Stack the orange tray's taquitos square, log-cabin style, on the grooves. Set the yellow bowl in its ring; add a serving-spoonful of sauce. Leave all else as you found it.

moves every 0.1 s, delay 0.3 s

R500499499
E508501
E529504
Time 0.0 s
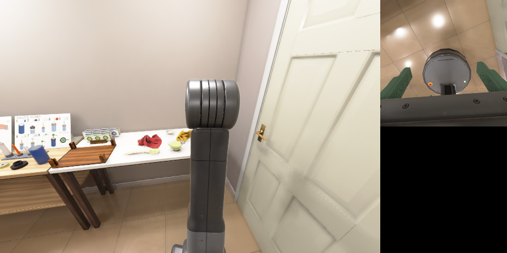C527 R529620393500600500599500485110e511520312 E509526

E559507
E592512
E621515
E643518
E655519
E656520
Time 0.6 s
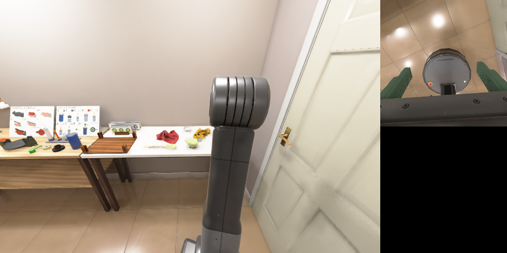C529 R571620380500600500592500460110e533519307 E524528

E646519
E627516
E598512
E563508
hold
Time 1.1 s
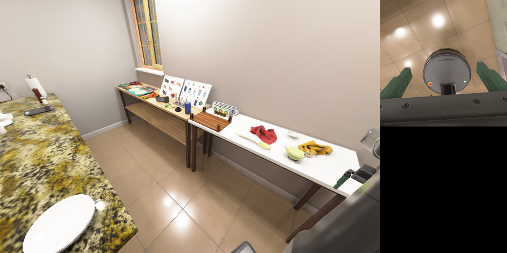C534 R661617286500600500536500407110e582516261 E570534

hold
hold
hold
hold
hold
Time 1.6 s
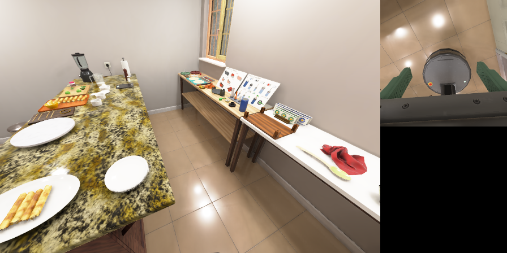C536 R671616239500600500508500400110e589516238 E586536

R496497491500502500500
R492494481500505499500
R487490468500508499500
R483487458500511499500
R480485452500512499500
R479485452499512499500
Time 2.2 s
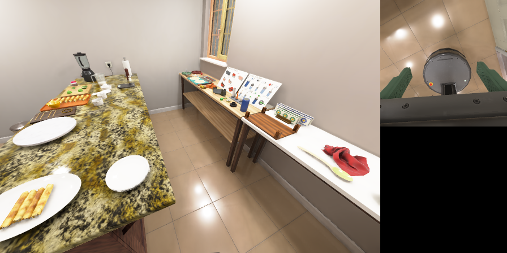C536 R669614231501600500502500400110e585515235 E586536

R478485453499513499500
R476485453499513499500
R474485453499513499500
R473486454499513499500
R473486455499514499500
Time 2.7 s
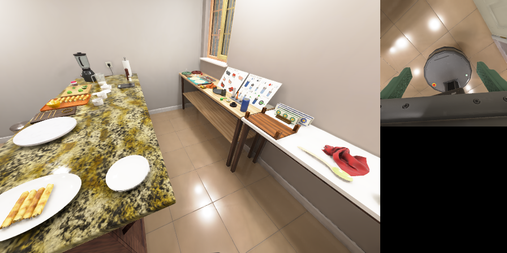C536 R658606206503600500479500402110e574512230 E586536

R472486456499514499500
R470487457499513499500
R468487458499513499500
R466487459499514500500
R465488460499514500500
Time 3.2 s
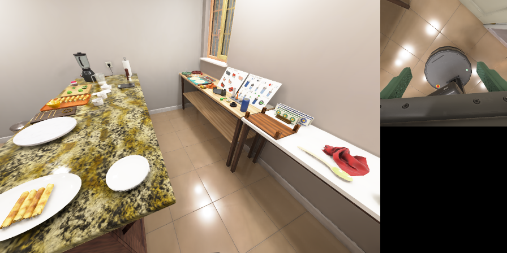C536 R643599182505600498455501410110e566512229 E586536

R464488461498514499500
R463488462498514499500
R462488464499514500500
R463490467499513500500
R470492474499510500500
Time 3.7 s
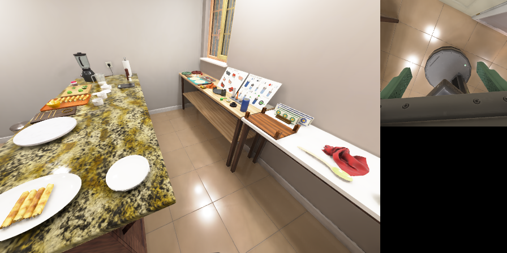C536 R625593161506600495434501425110e561511230 E586536

R479494482499507500500
R490497491499504500500
hold
hold
hold
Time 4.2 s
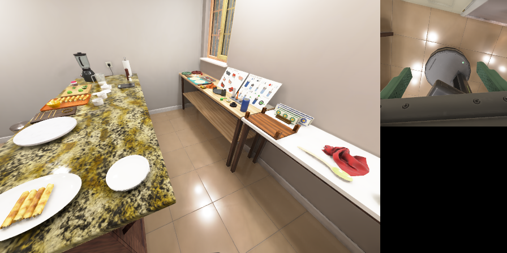C536 R612589149506600494423501436110e561511230 E586536

hold
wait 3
B498500501
B492498502
B483496505
B474493507
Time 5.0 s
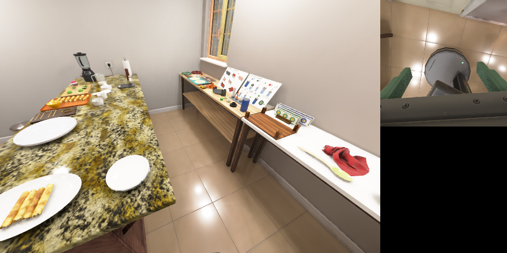C536 R612589148506600493423500437110e561511230 E586536

B465491510
B458489512
B451488514
B445486516
R499499501 B440485517
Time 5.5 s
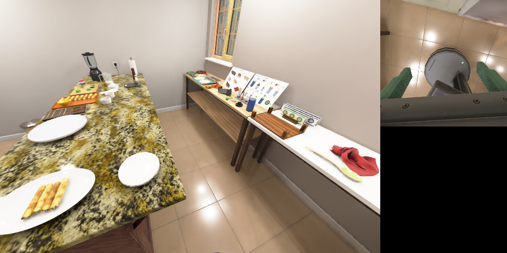C536 R611589148506600493423500437110e561511230 E586536

B436483518
B433483519
B431482520
B430482520
B431482520
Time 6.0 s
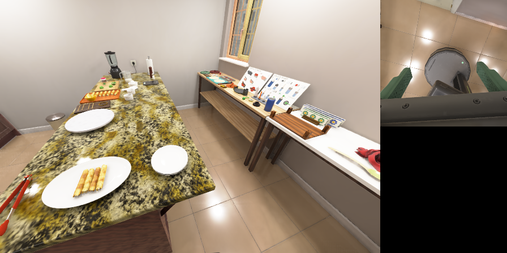C536 R612589149506600493423500437110e561511230 E586536

B434483519
B437483518
B441485517
B446486516
B452488514
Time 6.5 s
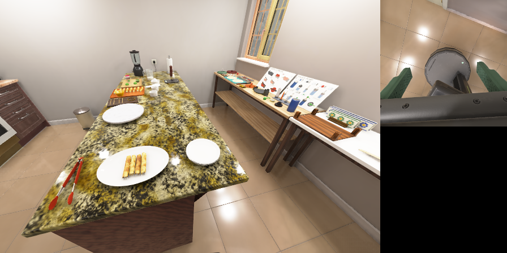C536 R612589149506600493423500437110e561511230 E586536

B459490512
B467492509
B475494507
B484496504
B493498502
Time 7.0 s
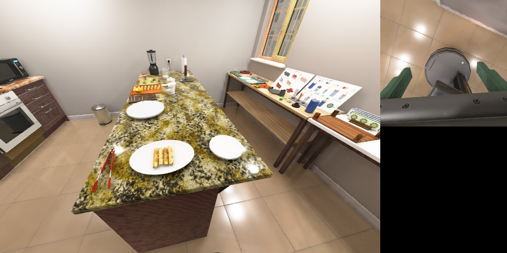C536 R612589149506600493423500437110e562511230 E586536

B495499502
B489500503
B479500506
B470500508
B462499510
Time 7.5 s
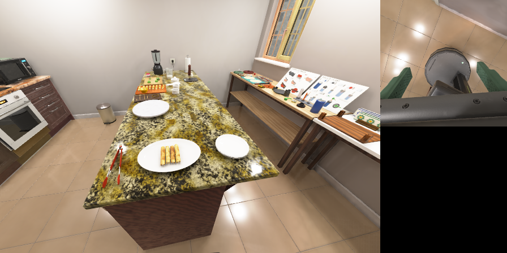C536 R611589149506600493423500437110e560511230 E586536

B454499512
B447499515
B442499516
B437498517
B433498518
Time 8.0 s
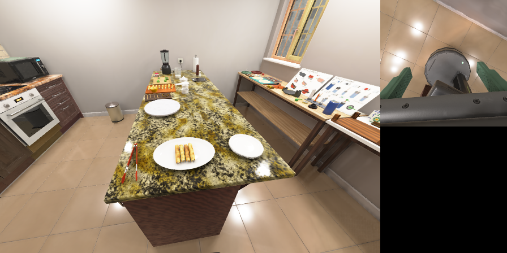C536 R612589149506600493423500437110e561511230 E586536

B430498520
B429498520
B429498520
B430498519
B432498519
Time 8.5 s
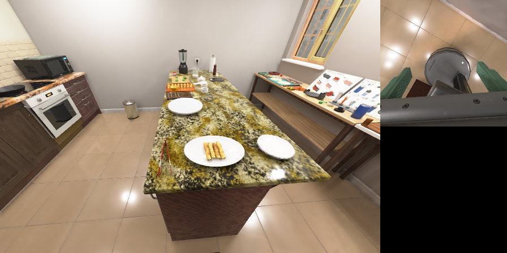C536 R612589149506600493423500437110e561511230 E586536

B435498518
B439499517
B444499515
B450499513
B458499512
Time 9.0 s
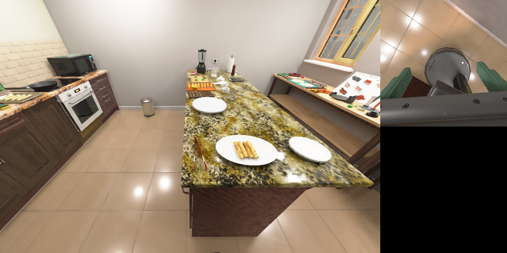C536 R612589149506600493423500437110e561511230 E586536

B466499510
B475499507
B483500504
B492500502
B495501502
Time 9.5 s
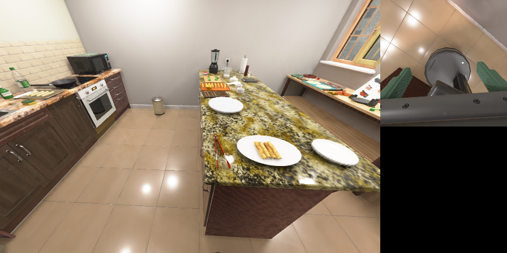C536 R612589149506600493423500437110e562511230 E586536

B491502503
B481504505
B471506508
B462508510
B455509512
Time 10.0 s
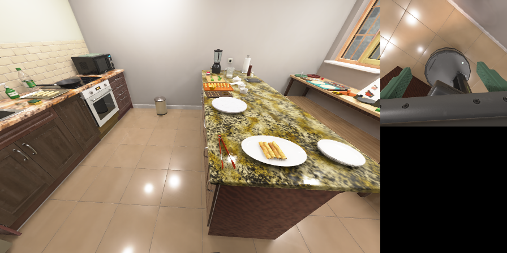C536 R611589149506600493423500437110e560511230 E586536

B449511514
B444512516
B439512517
B435513518
B432514519
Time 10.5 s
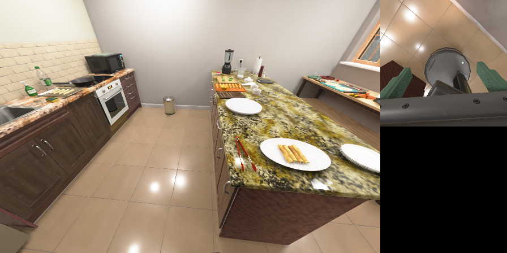C536 R612589149506600493423500437110e561511230 E586536

B430514520
B429514520
B430514519
B433513518
B436513518
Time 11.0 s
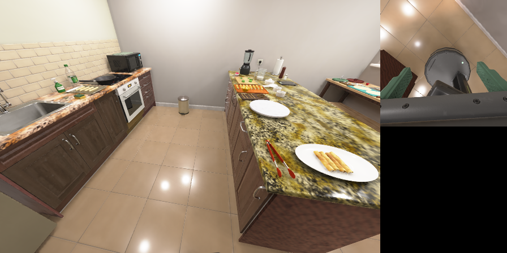C536 R612589149506600493423500437110e561511230 E586536

B440512517
B445511515
B451510514
B458509512
B465507510
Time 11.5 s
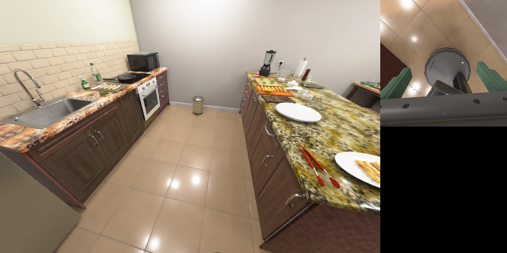C536 R612589149506600493423500437110e562511230 E586536

B474505507
B483504505
B492502502
hold
hold
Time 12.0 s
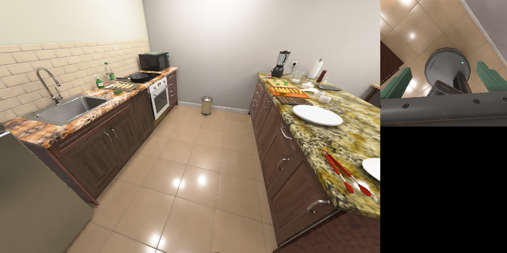C536 R612589149506600493423500437110e562511230 E586536

hold
hold
hold
B501502500
B504507502
B507515503
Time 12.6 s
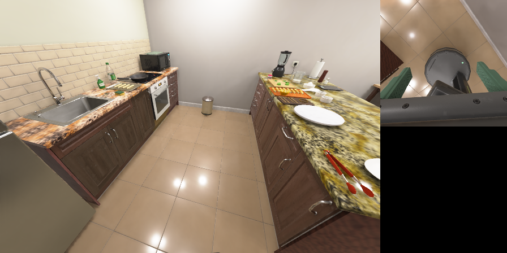C536 R612589149506600493423500437110e561511230 E586536

B510523505
B514529506
B517535508
B520541509
B522547510
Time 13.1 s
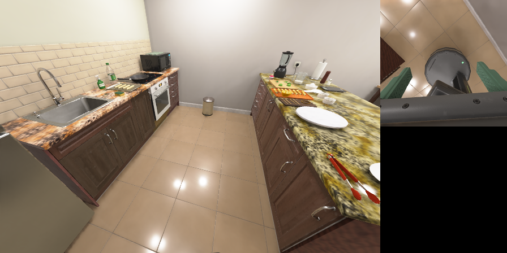C536 R612589149506600493423500437110e561511230 E586536

B524551511
B526555512
B528559512
B530562513
B531565514
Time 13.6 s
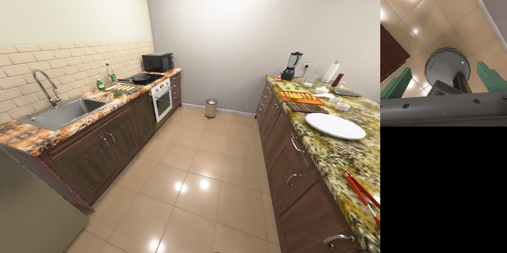C536 R612589149506600493423500437110e561511230 E586536

B531566514
B531566514
B531566514
B531565514
B530564513
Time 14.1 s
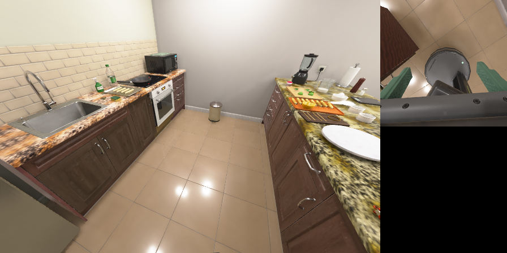C536 R612589149506600493423500437110e561511230 E586536

B529561513
B527558512
B525553512
B523549511
B521544510
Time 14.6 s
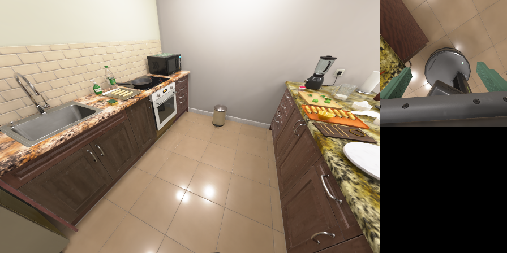C536 R612589149506600493423500437110e561511230 E586536

B519538508
B516532506
B512526505
B509519504
B505511503
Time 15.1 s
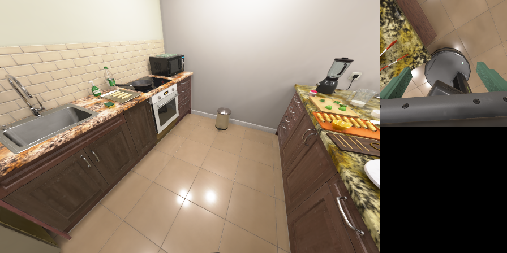C536 R612589149506600493423500437110e561511230 E586536

B503505501
B503504501
B506508502
B511515504
B517521506
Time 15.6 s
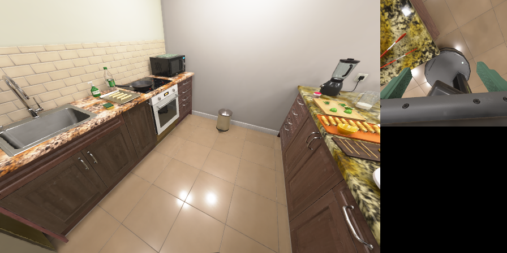C536 R612589149506600493423500437110e561511230 E586536

B521527507
B525532508
B529538510
B533542511
B535546512
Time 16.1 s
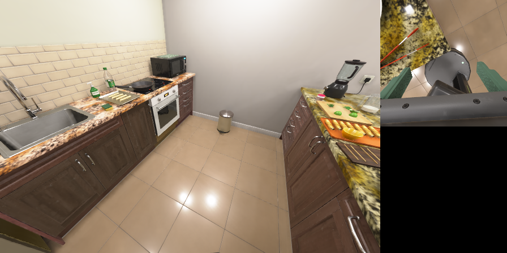C536 R612589149506600493423500437110e561511230 E586536

B538550513
B540553514
B542555515
B543557515
B545558515
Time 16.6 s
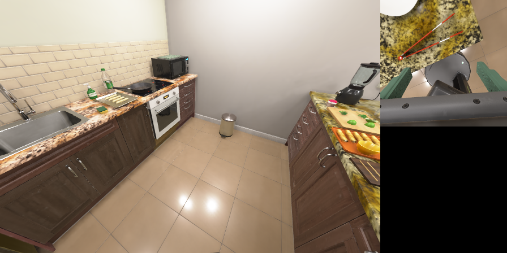C536 R612589149506600493423500437110e561511230 E586536

B545558515
B544558516
B543557515
B542555515
B540552514
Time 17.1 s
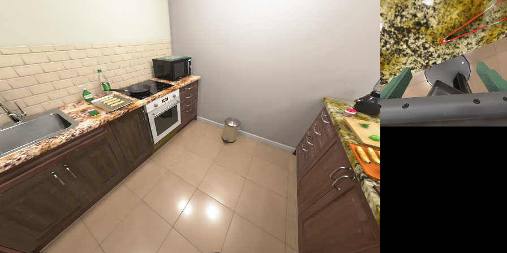C536 R612589149506600493423500437110e561511230 E586536

B538549513
B535546512
B532542511
B529537510
B525532508
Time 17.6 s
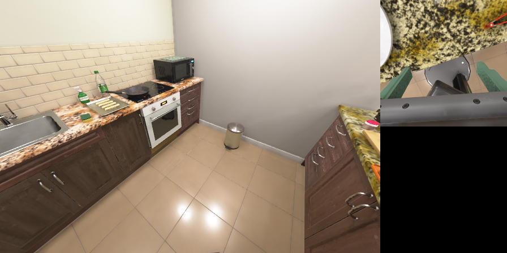C536 R612589149506600493423500437110e561511230 E586536

B521526507
B516521506
B511515504
B506508502
B503503501
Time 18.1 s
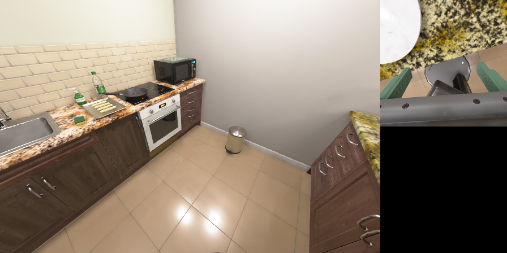C536 R612589149506600493423500437110e561511230 E586536

B504504501
B510508503
B517514505
B523520507
B528525508
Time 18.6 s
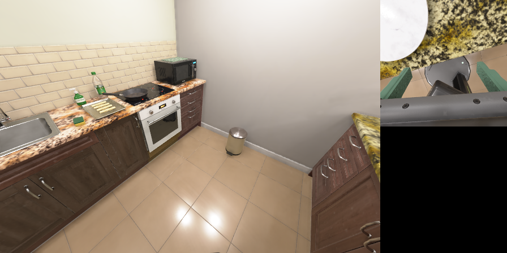C536 R612589149506600493423501437110e562511230 E586536

B533529510
B538533511
B542536512
B545540514
B548543515
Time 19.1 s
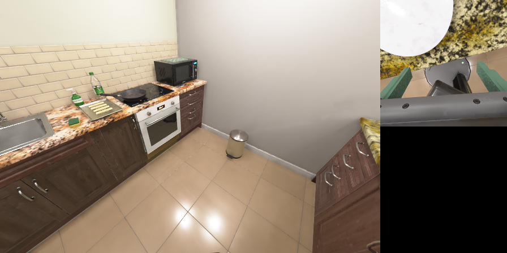C536 R612589149506600493423500437110e561511230 E586536

B551545515
B553546516
B554548517
B555548517
B555548516
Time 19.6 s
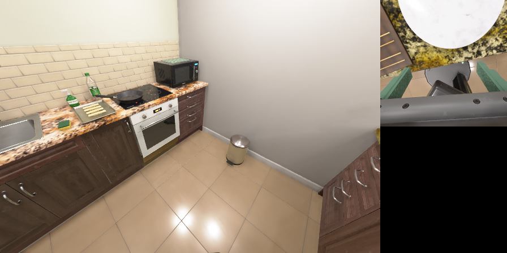C536 R612589149506600493423500437110e561511230 E586536

B554547516
B552546516
B550544515
B548542514
B545539513
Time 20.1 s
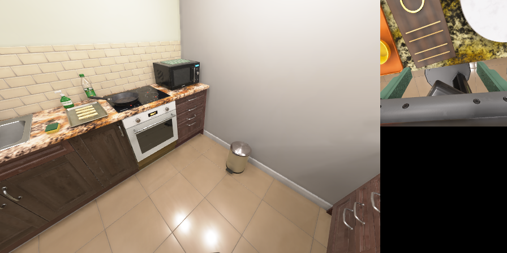C536 R612589149506600493423500437110e561511230 E586536

B540535512
B535531511
B531527509
B526523508
B520518506
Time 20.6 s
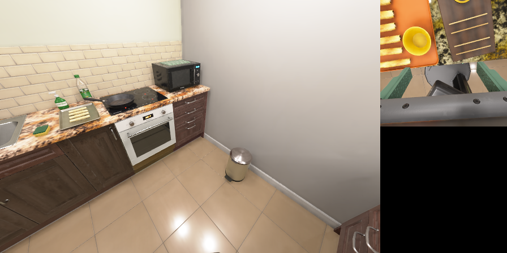C536 R612589149506600493423500437110e561511230 E586536

B514512504
B508507502
hold
hold
hold
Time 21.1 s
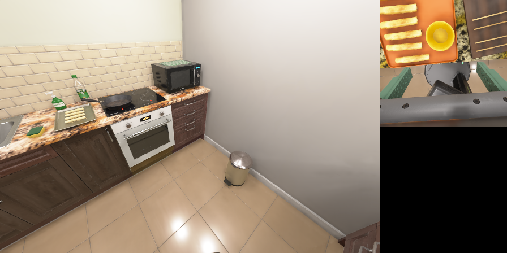C536 R612589149506600493423500437110e561511230 E586536

hold
hold
E497500
E484501
E463502
E436503
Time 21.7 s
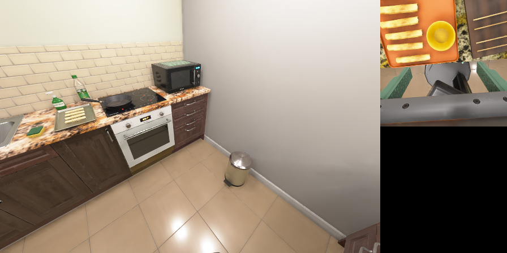C536 R612589149506600493423500436110e561511230 E586536

E409504
E384505
E362506
E344507
E331508
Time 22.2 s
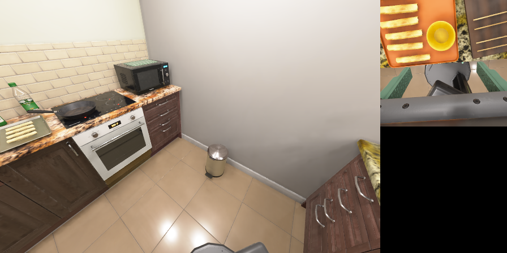C537 R632589191508600496449500414110e556511250 E566537

E324508
E322509
E325508
E333508
E347507
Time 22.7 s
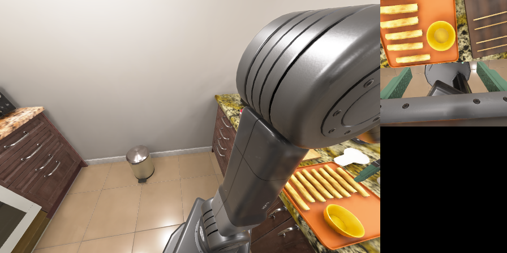C540 R612588304508600503534500406110e519510284 E515539

E365506
E388505
E414504
E443503
hold
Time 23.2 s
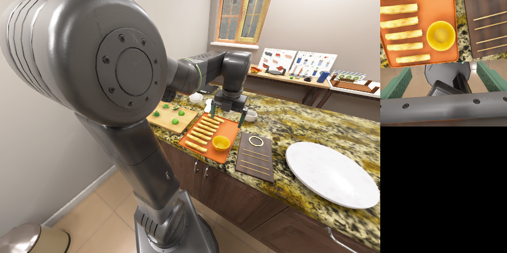C542 R524587360503600508591500459110e473509279 E470541

hold
hold
hold
hold
hold
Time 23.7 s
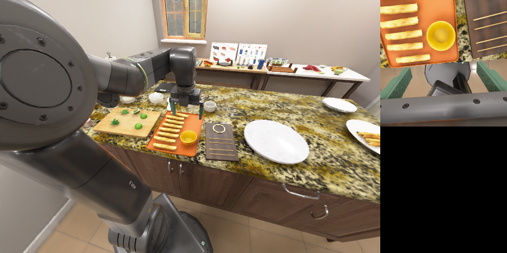C542 R497587362502600509597500478110e464509272 E458542

hold
R495505501500494500460
R490511503499487499460
R484518505499479499460
R479523507499472499500
R476526508498468499460
R476527508498467499461
R476528508498467499500
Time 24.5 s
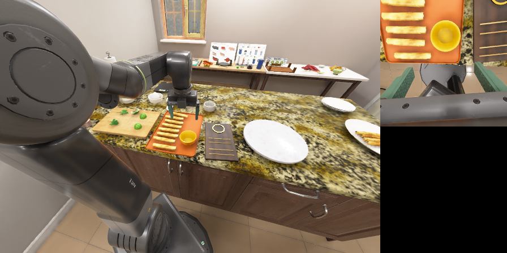C542 R492592363501600508600499501080e464509275 E458542

R476527508499468499500
R476527508499468499500
R476527508499467499500
R476528508498467499500
R476530508498467499500
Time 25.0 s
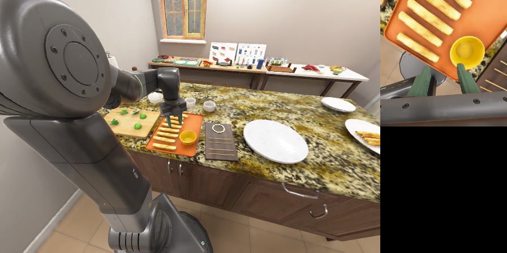C542 R480607368499600504582498557031e463510284 E458542

R477534507498468499500
R479537506499471499500
R486532504500481500500
R494524502500492500500
R499512499500498500500
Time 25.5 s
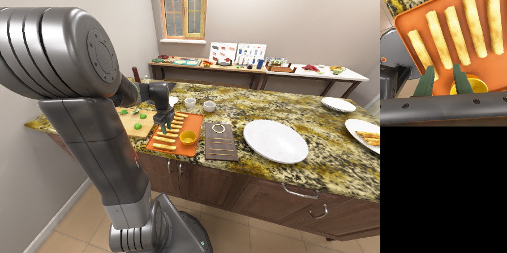C542 R468624372500600500535500594031e460513298 E458542

R500503499
R500499499
hold
hold
hold
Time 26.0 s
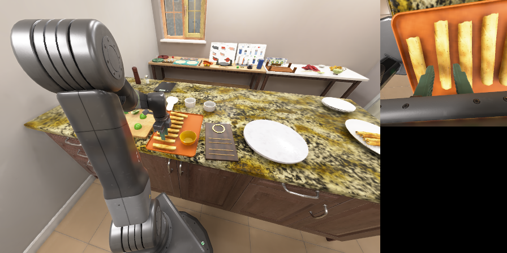C542 R465633373500600500523500597031e459514303 E458542

hold
R500499498
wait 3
R498507500
R497515501
R497519501
R499517500
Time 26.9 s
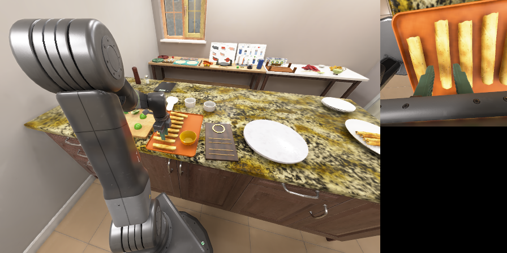C542 R465633373500600500523500597031e458514303 E458542

R500511499
hold
hold
hold
R500499499500500500493
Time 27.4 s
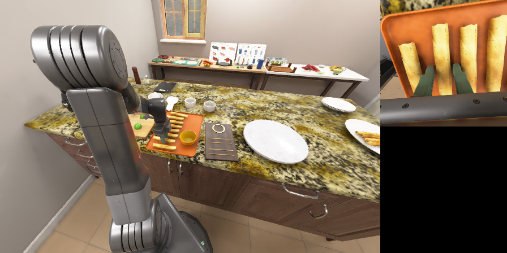C542 R464641373500600500523500597031e457516308 E458542

hold
hold
hold
hold
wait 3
R500489499
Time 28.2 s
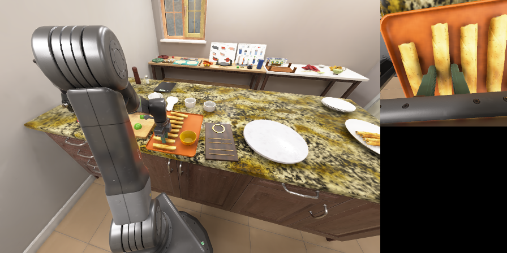C542 R464641373500600500523500597025e458516308 E458542

R500477499
R502462499
R508455499500499500500
R525461498500498500500
R541475498500498500500
R551489498500497500500
R554498498500497500500
